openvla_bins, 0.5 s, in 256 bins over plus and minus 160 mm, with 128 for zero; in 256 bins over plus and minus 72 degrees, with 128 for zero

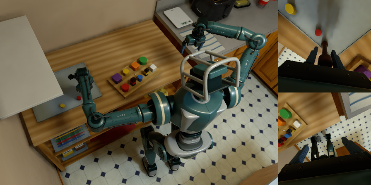R 325 -270 1386, -9 51 85, 95 -20 22, 110. L -334 -1 1392, -10 51 86, 49 -73 48, 44. Base. Camera 1299, 10 -52 -85

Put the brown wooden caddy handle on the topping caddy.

128 128 128 128 128 128 255 128 128 128 128 128 128 1 128 128 128
